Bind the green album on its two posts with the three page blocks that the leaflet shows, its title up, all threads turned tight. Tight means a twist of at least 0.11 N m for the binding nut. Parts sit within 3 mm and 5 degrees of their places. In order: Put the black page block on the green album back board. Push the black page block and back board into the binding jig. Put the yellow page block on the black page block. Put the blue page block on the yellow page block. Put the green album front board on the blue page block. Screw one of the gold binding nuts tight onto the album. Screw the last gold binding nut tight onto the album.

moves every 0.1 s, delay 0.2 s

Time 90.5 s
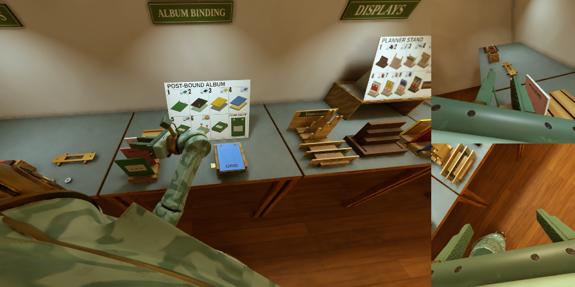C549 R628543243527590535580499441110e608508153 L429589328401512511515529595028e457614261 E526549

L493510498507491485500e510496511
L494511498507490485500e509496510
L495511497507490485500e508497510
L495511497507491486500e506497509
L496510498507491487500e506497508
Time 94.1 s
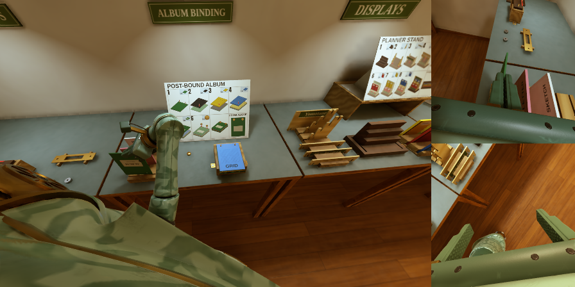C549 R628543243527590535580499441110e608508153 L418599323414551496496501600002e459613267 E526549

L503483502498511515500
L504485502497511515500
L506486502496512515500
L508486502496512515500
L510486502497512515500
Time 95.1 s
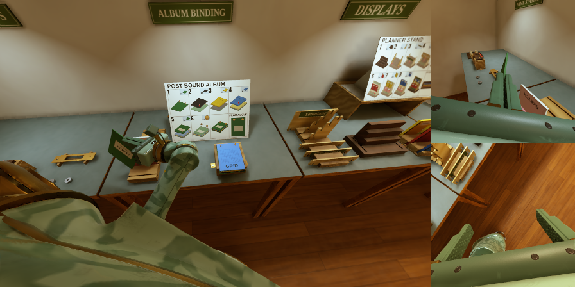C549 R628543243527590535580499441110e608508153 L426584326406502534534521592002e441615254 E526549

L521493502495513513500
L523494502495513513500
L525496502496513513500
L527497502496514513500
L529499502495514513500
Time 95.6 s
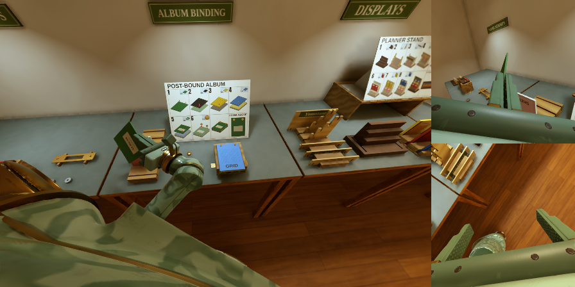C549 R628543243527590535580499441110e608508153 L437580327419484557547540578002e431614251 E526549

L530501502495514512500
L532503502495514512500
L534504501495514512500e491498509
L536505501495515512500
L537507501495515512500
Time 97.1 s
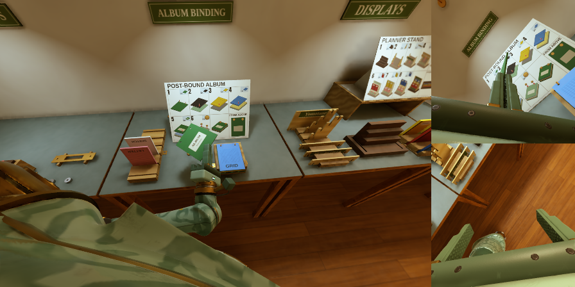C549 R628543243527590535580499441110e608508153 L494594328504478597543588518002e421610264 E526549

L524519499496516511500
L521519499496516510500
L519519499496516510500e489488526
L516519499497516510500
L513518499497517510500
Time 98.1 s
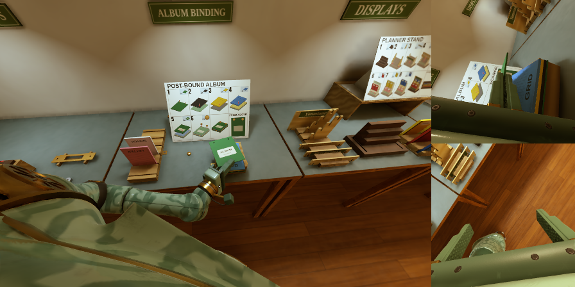C549 R628543243527590535580499441110e608508153 L516615326563503577508599490002e410599286 E526549

L500509499499505503500
L499509499
L500506499
hold
hold
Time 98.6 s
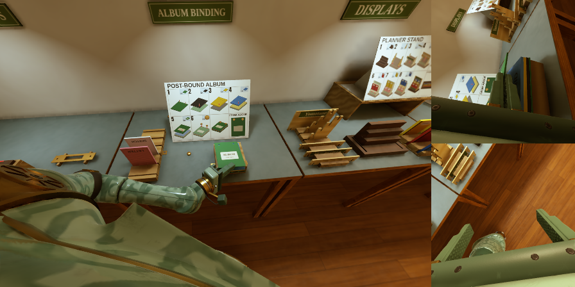C549 R628543243527590535580499441110e608508153 L517621325573510567498599488002e407594291 E526549

hold
hold
L501498501500501499500
L502495502500502498500
L503495505501501497500
L504497506
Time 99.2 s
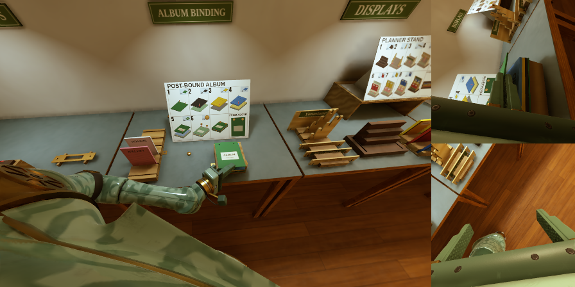C549 R628543243527590535580499441110e608508153 L517621326574509567499599488002e408595291 E526549

L503498504
hold
hold
hold
L501502500500501499500
L501505499
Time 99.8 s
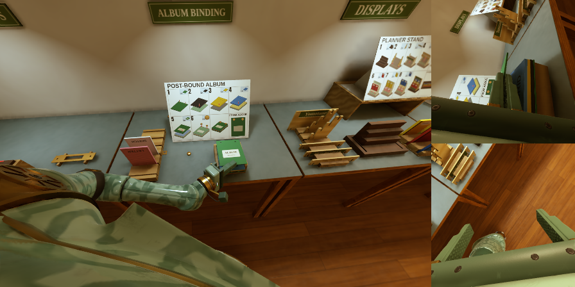C549 R628543243527590535580499441110e608508153 L519620328574507566501599489002e409595292 E526549

L500506499
L500506500
L500505500
L500504500
hold
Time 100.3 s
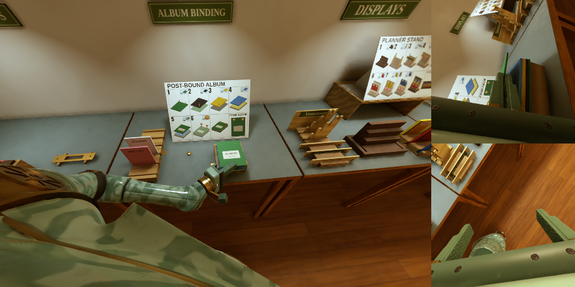C549 R628543243527590535580499441110e608508153 L519622328575506566502599489002e409595291 E526549

hold
hold
L499501500498500500500
L499502500
L500502501497500500500
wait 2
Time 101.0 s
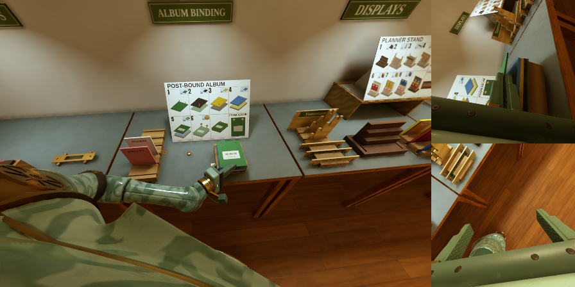C549 R628543243527590535580499441110e608508153 L519623328575506566502599489003e409596291 E526549

L500501501
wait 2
L500500500
L499499499
hold
L499500498
hold
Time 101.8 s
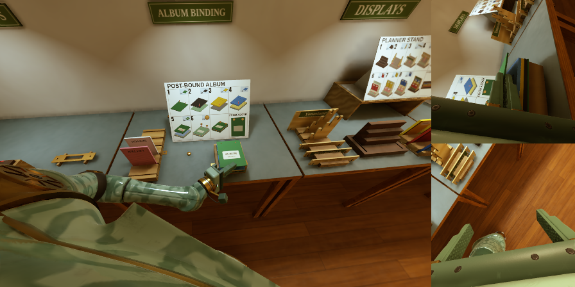C549 R628543243527590535580499441110e608508153 L519623328575507566502599488003e409595291 E526549

hold
hold
hold
L500499500
hold
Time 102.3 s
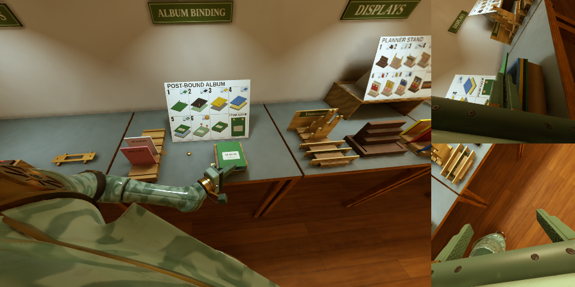C549 R628543243527590535580499441110e608508153 L519623327575508566501599487002e409595291 E526549

hold
hold
hold
L500499500500500500510
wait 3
L500499499
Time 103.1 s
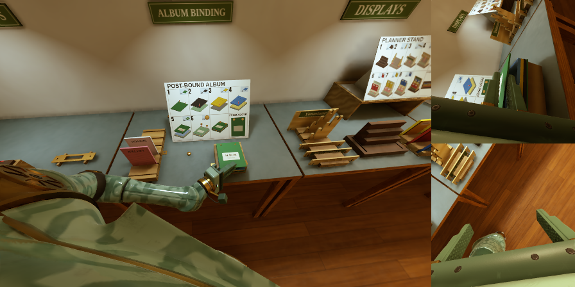C549 R628543243527590535580499441110e608508153 L519623327575508566502599487012e409595291 E526549

L500497499
L501495494
L501496485
L500494483499499501518
L497489490497498504500
L493482501495498507500
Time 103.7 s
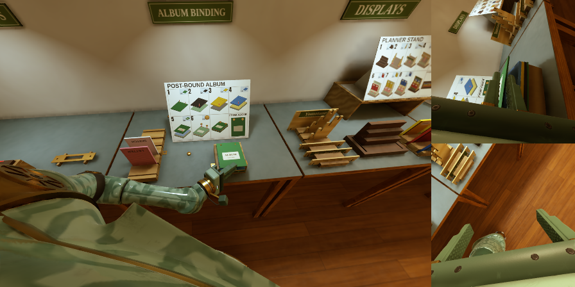C549 R628543243527590535580499441110e608508153 L519621324575508566501599487012e409596290 E526549

L489475513492497510500
L486471520490496512500
L485470521489496512500
L485471519490496512500
L486474516491496511500
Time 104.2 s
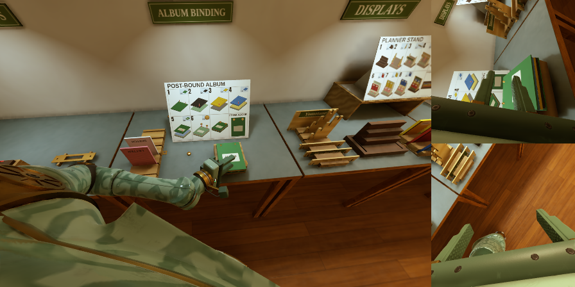C549 R628543243527590535580499441110e608508153 L514610326569526568488596475030e405589296 E526549

L489479513492497509500
L492485510494498507500
L495491506497499504500
L498496502
hold
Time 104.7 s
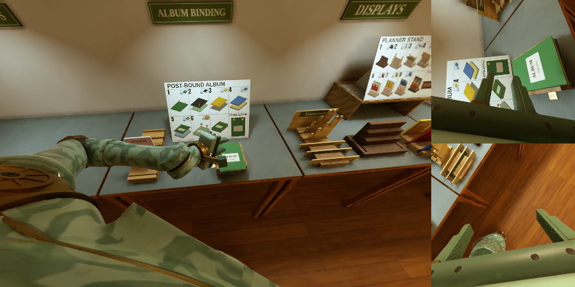C549 R628543243527590535580499441110e608508153 L508598335558548565473587459030e404576308 E526549

hold
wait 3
L500500501
hold
hold
hold
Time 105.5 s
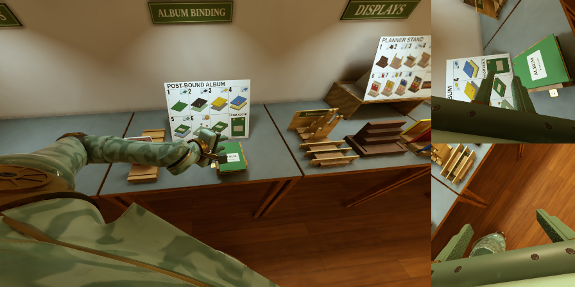C549 R628543243527590535580499441110e608508153 L507597335557549565472587459030e404575309 E526549

B499501499
B498505494
B496511488
B493517482
B491523476
B489528471
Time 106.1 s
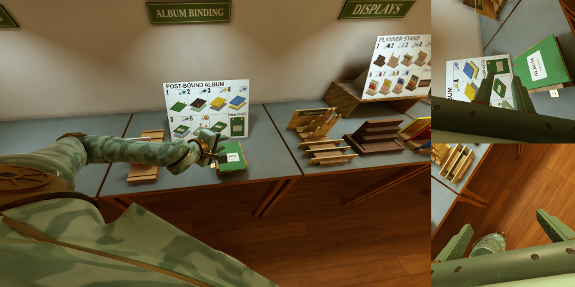C549 R628543243527590535580499441110e606508153 L507597335557549565472587459030e403575309 E526549

B488532466
L499500500499500500500 B486536461
B485539458
B484542455
B484544453
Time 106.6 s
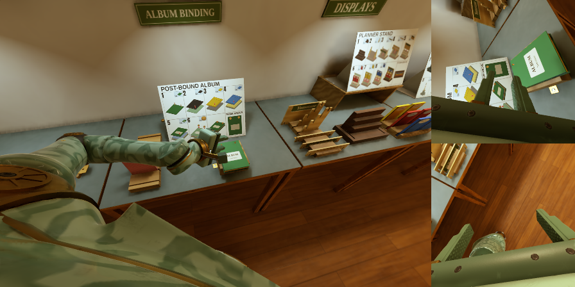C549 R628543243527590535580499441110e607508153 L507597335557550565472586458030e404575309 E526549

B483545452
B483545452
B483545452
B484544454
B485542456
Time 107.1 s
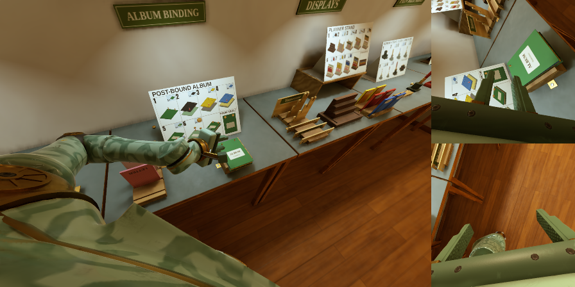C549 R628543243527590535580499441110e608508153 L507597335557550565472586458030e404575309 E526549

B485539459
B486535462
B488531466
B490526472
B492521478
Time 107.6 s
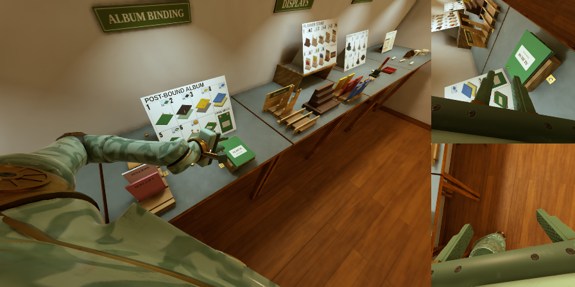C549 R628543243527590535580499441110e608508153 L507597335557550565472586458030e404575309 E526549

B494516483
B496510489
B498505495
hold
hold
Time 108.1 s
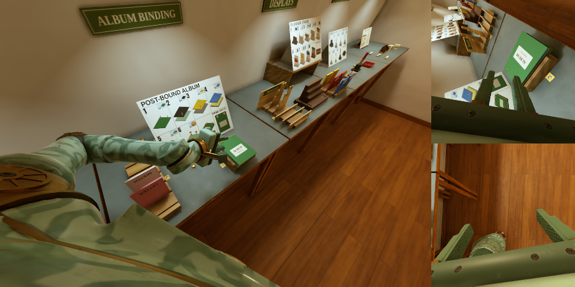C549 R628543243527590535580499441110e608508153 L507597335557550565472586458030e405575309 E526549

hold
hold
L494503504500499499515
L487508510500498498500
L478512517500497496500
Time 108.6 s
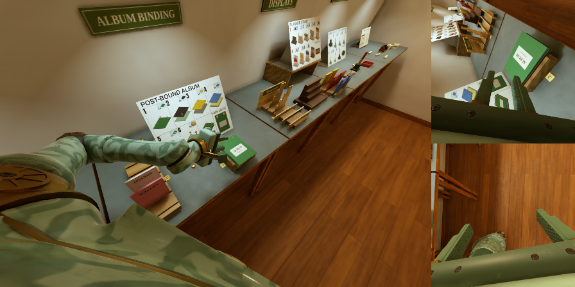C549 R628543243527590535580499441110e608508153 L507597335557550565472586458030e404575309 E526549

L469514522501496494500
L461512525501497492500
L457508526499500490500
L457501523497505489500
L461494517495510489500
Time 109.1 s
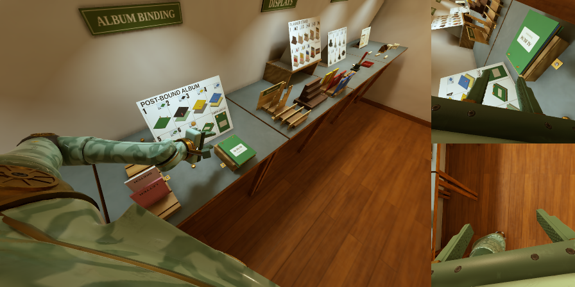C549 R628543243527590535580499441110e608508153 L494603345558544568483589457045e391567301 E526549

L471489509491514492500
L480489502489515495500
L487491498490512499500
L491494495492510501500
L494494496492509502500
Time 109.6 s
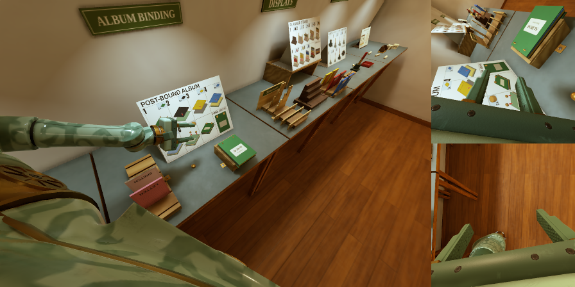C549 R628543243527590535580499441110e608508153 L476601353576541550488585449045e378544293 E526549

L493495495491509504500
L491497494489509508500
L490499495488509511500
L489503495488507513500
L488506497489505515500
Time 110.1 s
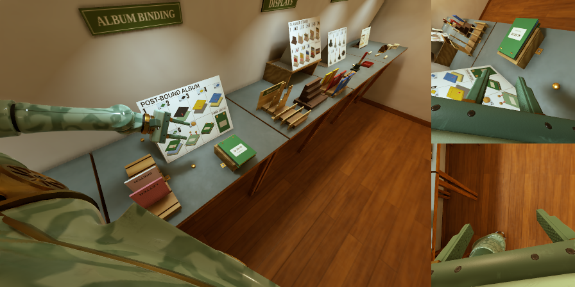C549 R628543243527590535580499441110e608508153 L471598350580552531474575440045e377537293 E526549

L487509499489503516500
L487514500490501517500e506531505
L489517501492499517500e509534507
L491522501493498518500
L495525500494498519500
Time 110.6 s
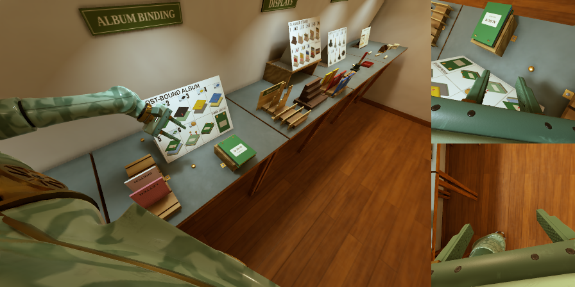C549 R628543243527590535580499441110e608508153 L464603349562578509449549429045e379546295 E526549

L500529498495498519500
L504534495496498519500
L509537491497500519500
L514538487498502519500
L518536485499503517500
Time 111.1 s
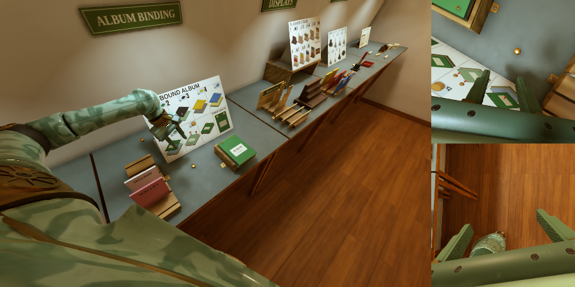C549 R628543243527590535580499441110e608507153 L462617349532595502440521423045e389562302 E526549

L519531484501504514500
L515522486501504511500
L510514489501504507500
L506508493500503504500
hold
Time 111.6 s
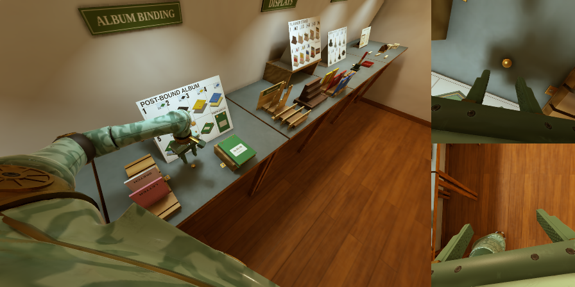C549 R628543243527590534580499441110e608507153 L470635342503600500432502426045e404575309 E526549

L500500499500500500500
hold
hold
L500500500
L500505499
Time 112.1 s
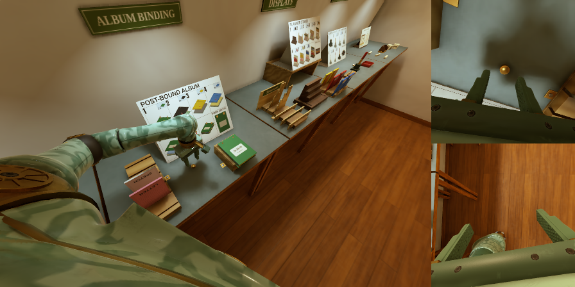C549 R628543243527590535580499441110e608507153 L472637340500600500431500428045e407577309 E526549

L499510498
L499514498
L499516498
L499514499
L499512499
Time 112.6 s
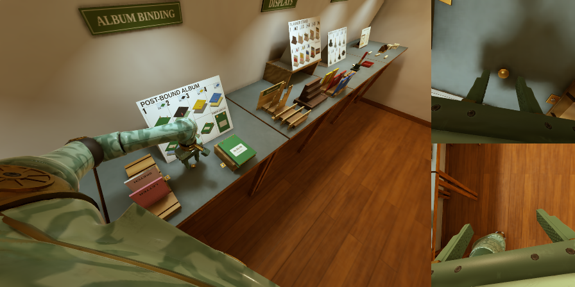C549 R628543243527590535580499441110e608507153 L472641340500600500431500428045e407579308 E526549

L500509499
L500506500
L500504500
hold
hold
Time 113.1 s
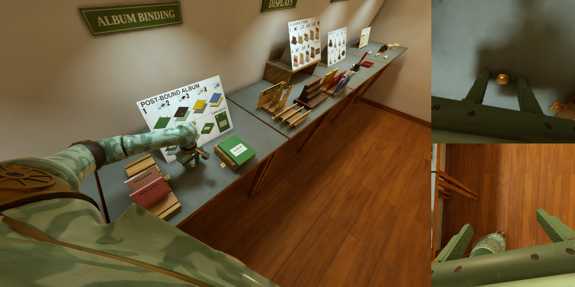C549 R628543243527590535580499441110e608508153 L472646340500600500431500428046e408581307 E526549

L501502500500500500488
L501499499500500500460
L501499499500500499460
L500499500500500499490
L500499500500500500490
L500498500500500500490e501502498
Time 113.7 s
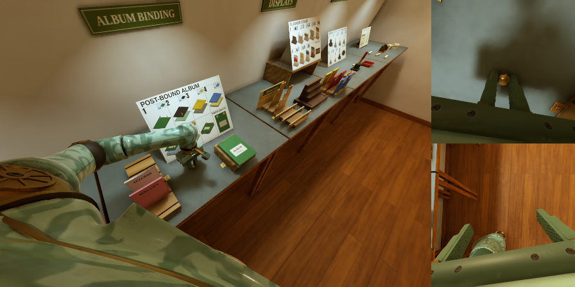C549 R628543243527590535580499441110e608507153 L472646339500600500431500428019e408581307 E526549

L500494500
L500488499
L500479500499499499500
L503471500498499498500
L515467506497498496500
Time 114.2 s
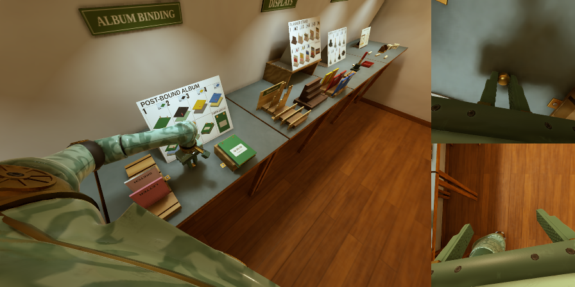C549 R628543243527590535580499441110e608508153 L472642339500600500431500428019e408581307 E526549

L527466513497497495500
L536468520497498495500
L540472525498499496500
L541475527499499498500
L542477528500499499500
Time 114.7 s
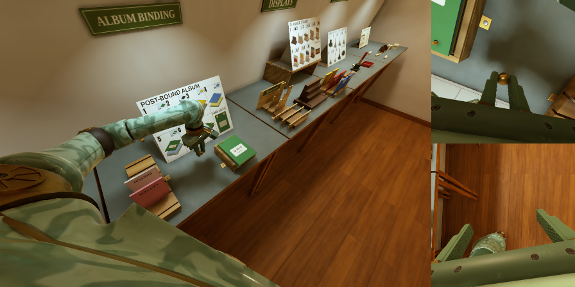C549 R628543243527590535580499441110e608508153 L484625346508600495434502425019e414575314 E526549

L542480529e551492516
L542483529501500501500e554491512
L542487530502501502500
L540491530503502503500
L532500525505503504500
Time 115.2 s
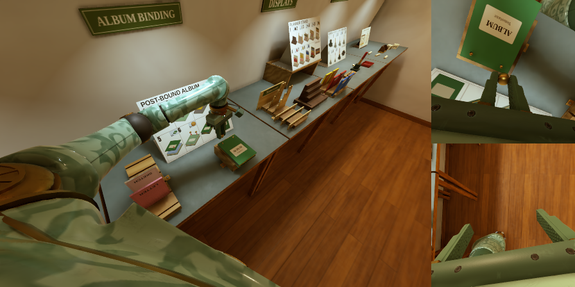C549 R628543243527590534580499441110e608507153 L507614362508600494434501425019e440570325 E526549

L521508518505503505500
L509512510504502504500
L502512503503501502500
L499508500
hold
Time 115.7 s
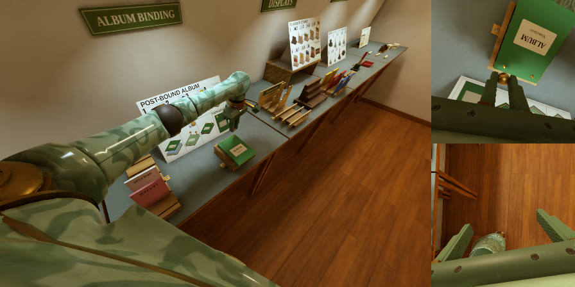C549 R628543243527590534580499441110e608508153 L519615372501600499431500428019e464563325 E526549

L499500500
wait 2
L500503499
L500507498
L500509498
L500511498
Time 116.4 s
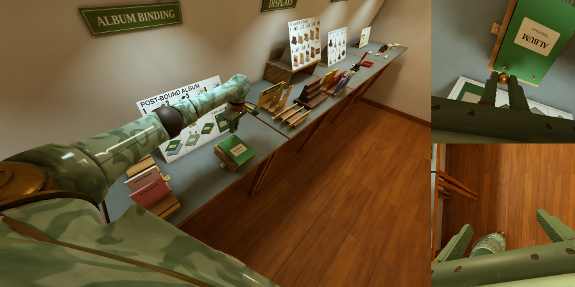C549 R628543243527590535580499441110e608508153 L519618372500600500431500428019e464565325 E526549

L501511498
L501509499
L500507500
L499506499
L500505499
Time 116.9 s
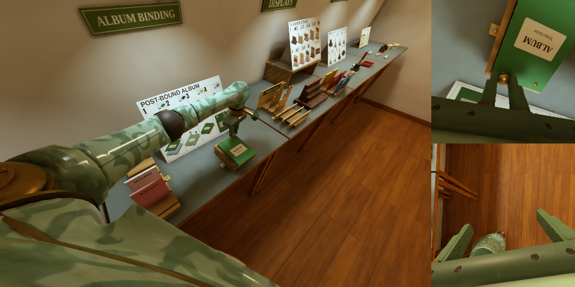C549 R628543243527590535580499441110e608508153 L520624371500600500431500428019e465567324 E526549

L500504500
L500502500
hold
hold
L499501500
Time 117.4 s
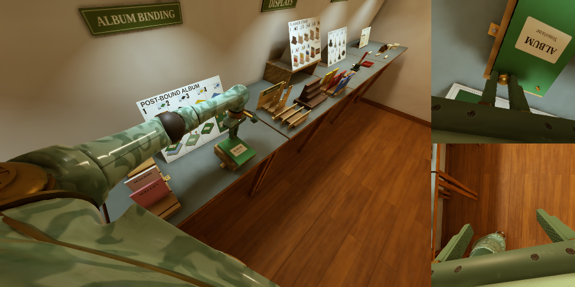C549 R628543243527590535580499441110e608508153 L520626371500600500431500428019e466568323 E526549

L500502500500504500500
L500502499500522500500
L500500499500542500500
L499500499500551500500
L499500499500553500500
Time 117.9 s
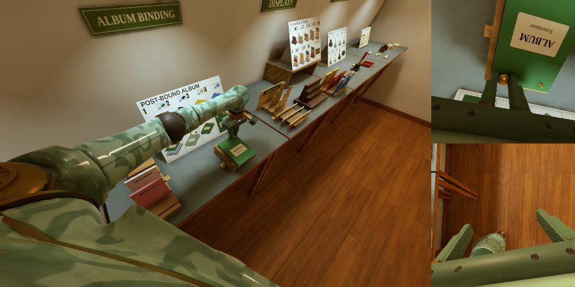C549 R628543243527590535580499441110e608508153 L520627371500600500416500445019e466568323 E526549

L499500499500554500500
L499500499500554500500
L498500499501553500500
L498500499501553500500
L497500499500553500500
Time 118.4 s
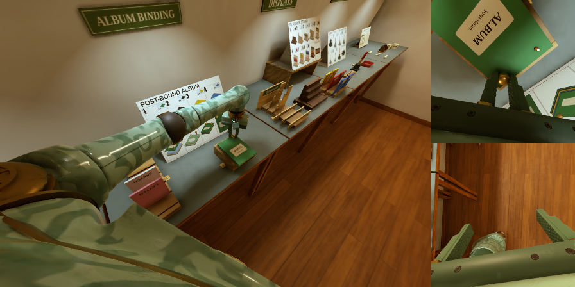C549 R628543243527590534580499441110e608508153 L520627371500600500409500541019e466568323 E526549

L497500500500553500500
L497501500500554501500
L497500500500553501500
L497500500501553500500
L497501501501553500500
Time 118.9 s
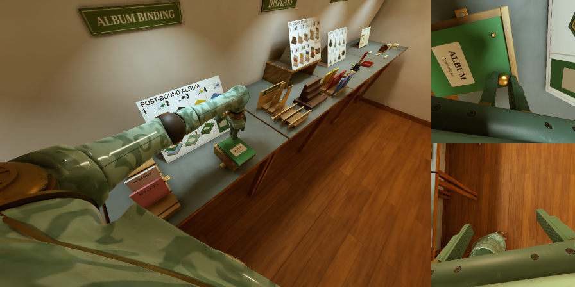C549 R628543243527590535580499441110e608508153 L520627371501600500476500597019e466568323 E526549

L497500501501553501500e499497502
L497500501501553501500
L497500502501553500500
L498500502501553500500
L498500502501554500500
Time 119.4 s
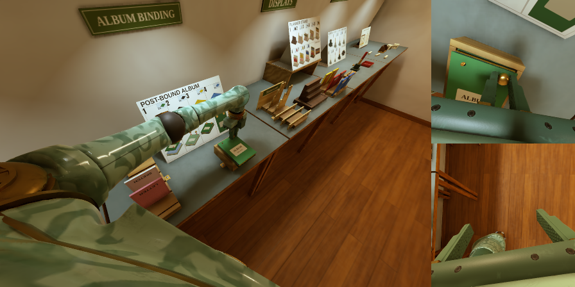C549 R628543243527590535580499441110e608508153 L520627371500600500576500565019e466568323 E526549

L498500502501553500500
L499500502501553500500
L499500502501553500500
L499501502501553499500
L500501502501553499500
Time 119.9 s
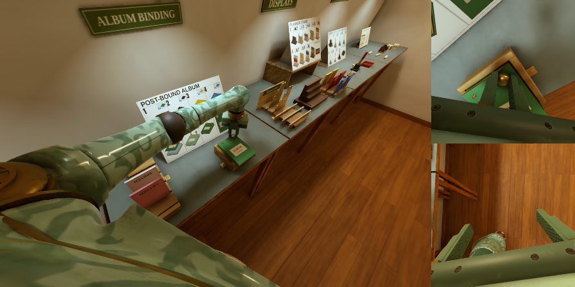C549 R628543243527590535580499441110e608508153 L520627371500600499596500471019e466568323 E526549

L500500501501553499500
L500500501501550500513
L500500501500531500500
L500500500500511500500
hold
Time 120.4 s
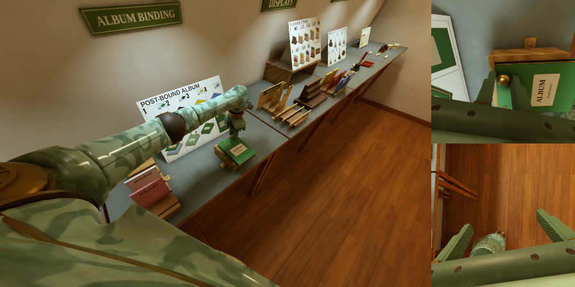C549 R628543243527590535580499441110e608508153 L520627371500600500533500405032e466568323 E526549

hold
hold
hold
L500500500500478500508e498497502
L500500500500457500500
L499499500500449500500
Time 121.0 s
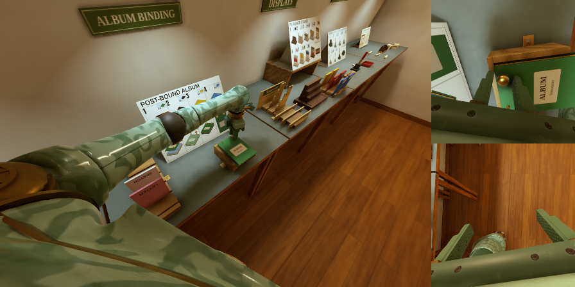C549 R628543243527590535580499441110e608508153 L520627371500600500529500404032e466568323 E526549

L500499500500448500500
L500499500500448500500
L500499499499448500500
L499500499499448500500
L500500500500448500500
